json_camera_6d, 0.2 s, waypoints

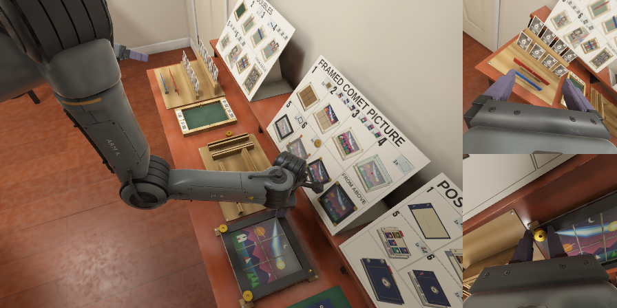R 146 165 853, 1 63 78, 8 78 -63, 31. L -370 -394 1129, 76 3 65, 60 35 -72, 94. Base. Camera 807, -1 -62 -78
{"right": {"position": [0.146, 0.165, 0.853], "rotation": [0.997, -0.068, 0.043, 0.080, 0.775, -0.627], "gripper": 0.031}, "left": {"position": [-0.370, -0.394, 1.129], "rotation": [0.251, -0.936, -0.245, 0.601, 0.350, -0.719], "gripper": 0.094}, "base": [0.000, 0.000, 0.000]}

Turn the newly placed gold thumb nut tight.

{"right": {"position": [0.146, 0.165, 0.852], "rotation": [0.986, -0.131, 0.102, 0.166, 0.768, -0.618], "gripper": 0.017}, "left": {"position": [-0.370, -0.394, 1.129], "rotation": [0.252, -0.936, -0.246, 0.601, 0.350, -0.718], "gripper": 0.094}, "base": [0.000, 0.000, 0.000]}
